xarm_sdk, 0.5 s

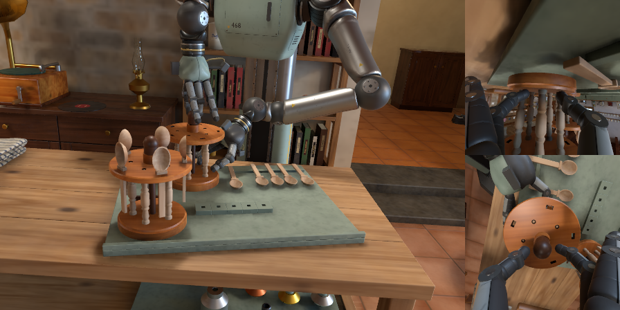R 548 15 209, -1 2 -100, 65 76 1, 41, tips 0 -30 145, 23 100 131, 0 29 147, -23 98 133. L 495 36 50, 77 -28 -58, 36 93 1, 43, tips 0 32 145, 23 -99 132, 0 -29 146, -23 -103 129. Base. Camera 1376 484 451, -86 -36 -35, -41 91 6
right.set_servo_cartesian([548.2, 14.8, 209.2, 179.3, -1.2, 139.3])
right.set_gripper_position(277)
right.move_thumb(0.0, -30.1, 145.0)
right.move_index(23.0, 100.2, 131.4)
right.move_middle(0.0, 28.7, 146.7)
right.move_ring(-23.0, 98.1, 133.2)
left.set_servo_cartesian([494.6, 35.6, 50.0, 178.7, 54.9, 158.1])
left.set_gripper_position(291)
left.move_thumb(0.0, 31.6, 144.6)
left.move_index(23.0, -99.5, 132.0)
left.move_middle(0.0, -29.2, 146.0)
left.move_ring(-23.0, -102.6, 128.9)
base.move(0.0, 0.0, 0.0)

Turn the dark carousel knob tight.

right.set_servo_cartesian([545.9, 14.3, 208.7, 178.7, -0.1, 205.5])
right.move_thumb(0.0, -30.5, 145.0)
right.move_index(23.0, 102.3, 128.8)
right.move_ring(-23.0, 102.5, 128.9)
left.set_servo_cartesian([493.4, 36.3, 46.7, 179.0, 54.6, 158.4])
left.set_gripper_position(297)
left.move_thumb(0.0, 31.9, 145.3)
left.move_index(23.0, -102.8, 128.8)
left.move_middle(0.0, -30.5, 147.2)
left.move_ring(-23.0, -102.7, 128.8)
